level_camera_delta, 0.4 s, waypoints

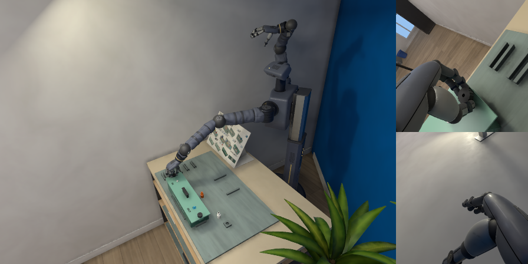R 383 393 1732, -61 73 31, -79 -60 -14, 96, tips 15 -12 123, 21 106 124, 4 106 125, -13 107 122, -28 104 102. L -276 1111 1232, 1 100 -8, 99 0 13, 19, tips 21 -28 124, 23 -65 126, 4 -60 125, -10 -43 56, -22 -42 51. Base. Camera 1219, -5 53 84, 100 10 0

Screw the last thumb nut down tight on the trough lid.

R500500501500500499500t500500500 L500500501500501500501t501501500i501499500m500499500r500500500l500500500 B500500500
